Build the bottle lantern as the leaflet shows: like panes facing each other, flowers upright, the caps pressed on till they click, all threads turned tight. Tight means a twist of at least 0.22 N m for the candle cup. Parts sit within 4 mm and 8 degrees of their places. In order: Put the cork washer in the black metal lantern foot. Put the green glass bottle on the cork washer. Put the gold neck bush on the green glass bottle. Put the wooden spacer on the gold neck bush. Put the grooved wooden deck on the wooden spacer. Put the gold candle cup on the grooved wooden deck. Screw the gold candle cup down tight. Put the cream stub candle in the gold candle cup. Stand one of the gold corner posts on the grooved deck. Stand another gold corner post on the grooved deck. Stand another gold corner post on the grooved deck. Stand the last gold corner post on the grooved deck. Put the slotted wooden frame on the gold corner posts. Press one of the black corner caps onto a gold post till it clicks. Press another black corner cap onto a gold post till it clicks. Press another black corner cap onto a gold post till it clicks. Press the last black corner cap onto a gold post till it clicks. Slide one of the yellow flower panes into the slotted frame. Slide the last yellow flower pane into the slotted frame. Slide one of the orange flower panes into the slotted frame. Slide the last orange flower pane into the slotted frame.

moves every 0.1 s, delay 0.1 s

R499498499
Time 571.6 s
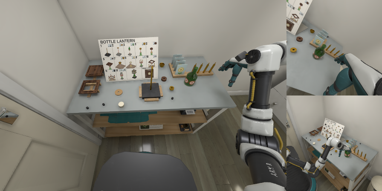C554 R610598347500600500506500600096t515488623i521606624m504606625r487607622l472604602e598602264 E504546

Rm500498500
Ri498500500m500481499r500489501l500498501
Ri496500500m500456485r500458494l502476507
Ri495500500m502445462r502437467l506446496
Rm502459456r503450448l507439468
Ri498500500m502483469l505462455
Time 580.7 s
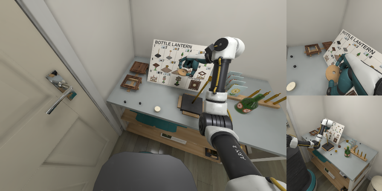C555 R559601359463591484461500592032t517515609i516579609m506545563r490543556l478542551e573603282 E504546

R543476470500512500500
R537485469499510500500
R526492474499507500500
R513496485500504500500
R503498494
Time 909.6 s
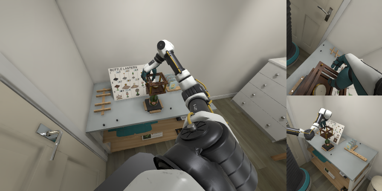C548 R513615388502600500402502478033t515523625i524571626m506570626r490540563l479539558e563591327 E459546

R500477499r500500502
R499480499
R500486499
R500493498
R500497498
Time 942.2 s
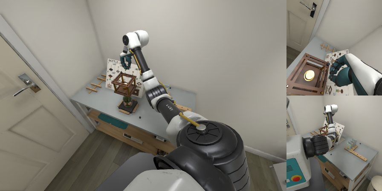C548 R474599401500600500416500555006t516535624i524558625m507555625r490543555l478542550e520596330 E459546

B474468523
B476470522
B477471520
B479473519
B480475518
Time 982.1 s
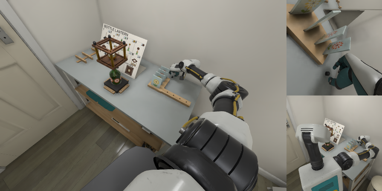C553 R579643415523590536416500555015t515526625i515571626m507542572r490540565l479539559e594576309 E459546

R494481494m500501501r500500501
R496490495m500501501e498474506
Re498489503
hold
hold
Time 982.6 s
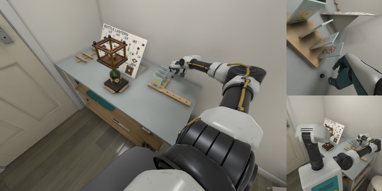C553 R577635415523591536416500555015t515526625i515568626m506543574r490540566l479539559e596559312 E459546

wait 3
Rt500498500i500503500m500500502
Rt499488502i502515502m499503518
Rt500474501i504527501m498522541
Rt500468498i507531498m498545545
Rt501474496i506521497m500554531
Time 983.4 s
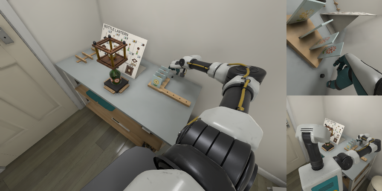C553 R577635415523591536416500555048t515508627i518589628m505553606r490540566l479539559e596559312 E459546

Ri505511497m502543510
hold
hold
hold
hold
hold
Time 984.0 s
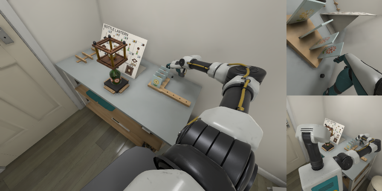C553 R577635415523591536416500555096t515488623i523601626m506606625r490540566l479539559e596559312 E459546

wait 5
R502497497498503502500t499515502i500494500m500489501
R503498498495506504500t499518502i500491500m500487501
R503500499492508507500t500516501m500488500
R503501500491509508500t500511500i500492499m500489500
R503501500491509508500t500512500i500490500m500488500
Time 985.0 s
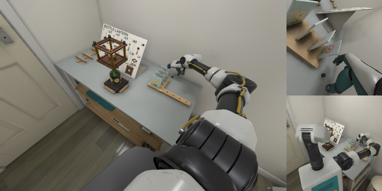C553 R578635415520594527421499561072t515505625i523592626m506592625r490540566l479539559e596569310 E459546

R503501500491510507500t500514500i500490500m500488500
R502501499492511507500t500512500i500489500m500488500
R502501499493512507500t500509500i500489500m500488500
R503500499495513507500t500507500i500488500m500488500
R503500500495514506500t500502500i500494500m500494500
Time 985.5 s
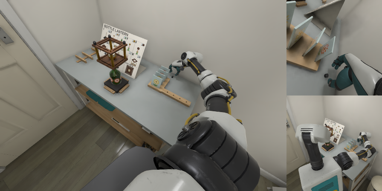C553 R578637415512599512431499573039t515521625i523577626m506575626r490540566l479539559e588580313 E459546

R503500499496514506500t500503500i500494500m500496500
R503500499496513506500t501511497i500493498m500494498r500501499
R503500499496512505500t500501499i500498499m500499499r500501500
R502500499496511505500t500499500m500501500
R500499498498507503500i500502501r500500501
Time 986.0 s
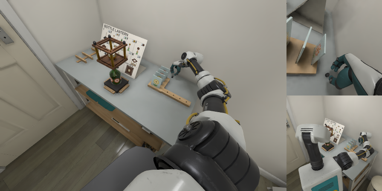C553 R580639416502600501450500587022t515529623i523566625m506566624r490541566l479539559e585582315 E459546

R501498497499504501500
R500497497500501500500
hold
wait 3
R500497496
hold
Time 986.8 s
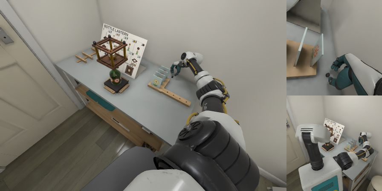C553 R580639416500600500455500589026t515526624i523567625m506567625r490540566l479539559e585583315 E459546

hold
R499497497
hold
hold
R500505498
R500513498
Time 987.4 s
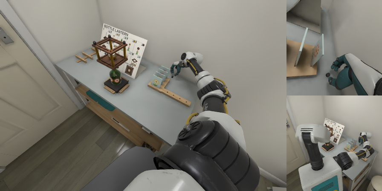C553 R580639415500600500455500589026t515526624i523567625m506567625r490540566l479539559e586582314 E459546

R499519497
R499518497
R500512497
R500506497
hold
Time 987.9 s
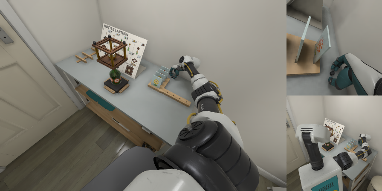C553 R580647415500600500455500589026t515526624i523567625m506567625r490540566l479539559e581587316 E459546

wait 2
Rt500505500i500495500m500495500
hold
Rt500505500i500495500m500495500
Rt500504500i500495500m500495500
Rt500503500i500495500m500495500
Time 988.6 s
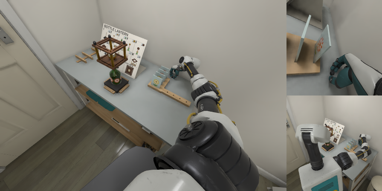C553 R580647415500600500455500589016t515531624i523563626m506563625r490540566l479539559e581587316 E459546

Rt500504500i500494500m500495500
Rt500504500i500494500m500495500
Rt500499500i500494500m500499500
Rt500504499i500498499m500498499r500500499
Rt501509497i499497498m500497498r500500497l500501498
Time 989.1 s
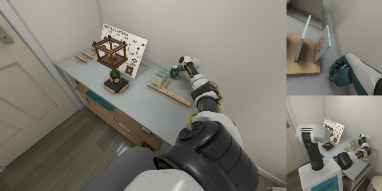C553 R580647415500600500455500589009t515533625i524556626m506557626r490540566l479539559e581587316 E459546

Rt502514495i499496497m500495497l501500497
Rt501512496r500500497l501500497
R499492498t501511497i499494498r500500497l501500498
R499483498m499495498r500500497l500500498
R500479497r500500497l500500498
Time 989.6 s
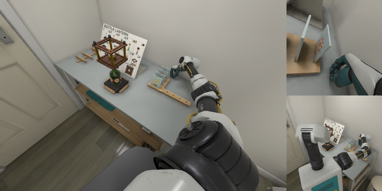C553 R580647415500600500455500589006t515535624i524557625m507557625r490540562l479539556e581587316 E459546

R500484497
R500492497m500495498r500500497l500501498
hold
hold
R499497497i498493498r499501498l500501499
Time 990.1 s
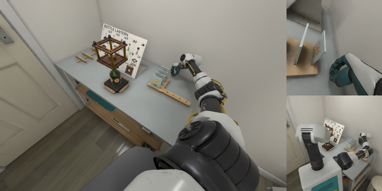C553 R580642415500600500455500589006t515535624i524556625m506556625r490540558l479540553e583584315 E459546

hold
hold
R500497497r500502499l500501499
R500493498e497498501
R500486498501500501500e496492501
R499478498e494485501
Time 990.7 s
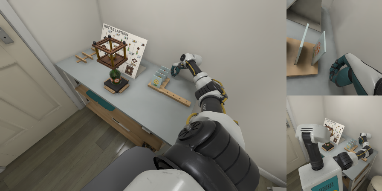C553 R580642415500600500455500589006t515535624i524556626m506556625r490542556l478542551e584584315 E459546

R499472497e493480501
R499470496e493479501
R500472496e492479502
R500475497e491479502
R499477497e490479503
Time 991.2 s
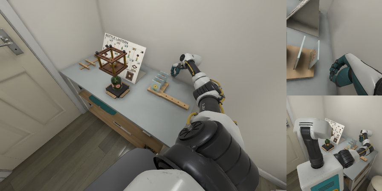C551 R576640420499600501455499589006t515535624i524556626m506556625r490543556l478542551e579585319 E459546

R499476497e490479503
R499476497e490478503
R499476497e490478503
R500477497e491477503
R500476497e491476503
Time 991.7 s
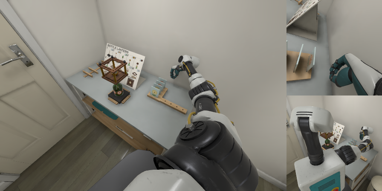C550 R572642423499600500455499589006t515535624i524556626m506556625r490543556l478542551e572587323 E459546

R499477496e491476503
R499476497500500499500e490475504
R500476497e490474504
R499478497e490474504
R499482496e488473505
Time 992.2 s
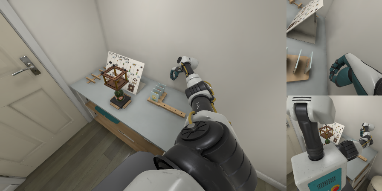C548 R570643426500600500454500589006t515535624i524556626m506556625r490543556l478542551e567587327 E459546

R499488496e488478506
hold
hold
hold
hold
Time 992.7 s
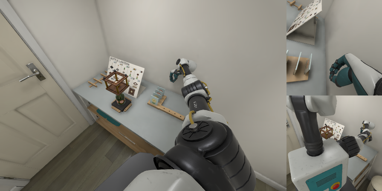C548 R568647428500600500454500589006t515535624i524556626m506556625r490543556l478542551e562587330 E459546

hold
R493492493500501500500i498493497m500496499
R485489490500502500500
R479487487500503500500
R472484484500504500500
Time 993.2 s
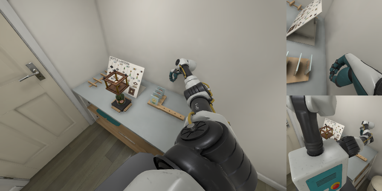C548 R566645426500600500455500589006t515535624i523556625m506556625r490543556l478542551e567590326 E459546

R464480481500505500500
R456477478500506500500
R451475477500506501500
R450475477500506501500
R449474477500507501500
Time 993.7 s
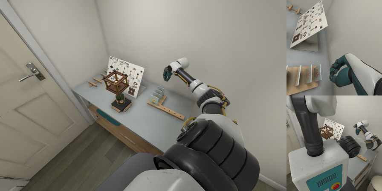C548 R549637418501600500463500593006t515535624i523556625m506556626r490543556l478542551e580590318 E459546

R450475476500507501500
R450475477500507500500
R450475477500507500500
R449475477499507500500
R449476477499507500500
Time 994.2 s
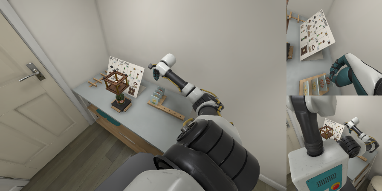C548 R526626407500600501474499596006t515535624i523556625m506556626r490543556l478542551e574598317 E459546

R449476477499506500500
R450477477500506500500
R450477476500506500500
R449478475500507500500
R449479476500507500500
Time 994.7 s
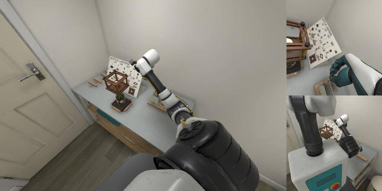C548 R505616398500600500484500599006t515535624i523556625m506556626r490543556l478542551e544613318 E459546

R449480476500507499500
R449481476500507499500
R449483475500507499500
R448486475500507500500
R452490477500506500500
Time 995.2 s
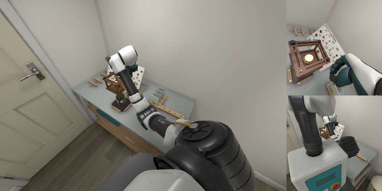C548 R478606385500600500496500600006t515535624i523556625m506556626r490543556l478542551e506614311 E459546

R457495479500506500500
R470498485
R483500491500503500500
R494499496
hold
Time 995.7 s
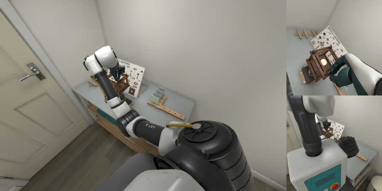C548 R461605377501600500504500600006t515535624i523556625m506556626r490543556l478542551e488610302 E459546

hold
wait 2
R500498499
hold
R500499500
hold
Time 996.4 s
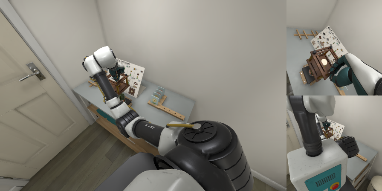C548 R460605377500600500505500600006t515535624i523556625m506556626r490543556l478542551e487610302 E459546

hold
R500498498
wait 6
R496500495
R493502492
R493504492
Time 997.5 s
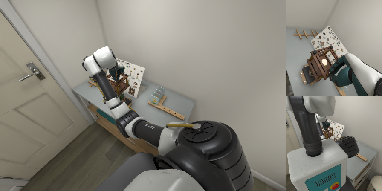C548 R459605376500600500505500600006t515535624i523556625m506556626r490543556l478542551e487610301 E459546

R497505496
R499506498t502511497i499494498m500495498
R500506499
R500507499
R500507499
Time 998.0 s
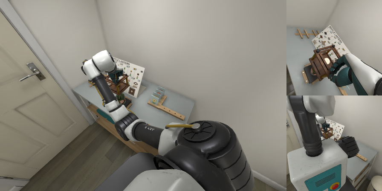C548 R458609375500600500505500600006t515535624i524556626m506556625r490543556l478542551e487612299 E459546

R500505498
hold
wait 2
Rt501506498i499497499m500498499
Rt500499500i500499500m500499500
Rt500498500i500502500m500502500
